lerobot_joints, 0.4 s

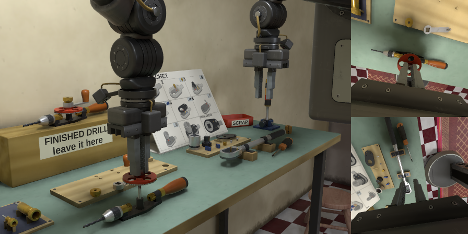R joints 118 42 -118 128 -71 10 83, 444 -285 889, 0 0 -100, -100 0 0, 22. L joints 104 21 -119 116 -63 1 3, 466 164 794, 0 0 -100, 1 -100 0, 11. Torso joints 632. Camera -28 627 1033, 64 -74 -20, -76 -65 0
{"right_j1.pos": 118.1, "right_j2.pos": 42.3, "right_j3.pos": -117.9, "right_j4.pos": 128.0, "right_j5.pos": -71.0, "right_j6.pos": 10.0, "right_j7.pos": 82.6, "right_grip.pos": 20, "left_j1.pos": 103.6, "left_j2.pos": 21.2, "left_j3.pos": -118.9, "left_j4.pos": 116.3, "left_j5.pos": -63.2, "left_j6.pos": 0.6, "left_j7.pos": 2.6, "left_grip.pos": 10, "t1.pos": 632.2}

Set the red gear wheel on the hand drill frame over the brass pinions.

{"right_j1.pos": 118.0, "right_j2.pos": 42.3, "right_j3.pos": -118.0, "right_j4.pos": 128.0, "right_j5.pos": -71.0, "right_j6.pos": 10.0, "right_j7.pos": 82.6, "right_grip.pos": 20, "left_j1.pos": 103.4, "left_j2.pos": 21.0, "left_j3.pos": -119.6, "left_j4.pos": 116.1, "left_j5.pos": -62.6, "left_j6.pos": 0.3, "left_j7.pos": 2.5, "left_grip.pos": 0, "t1.pos": 632.8}
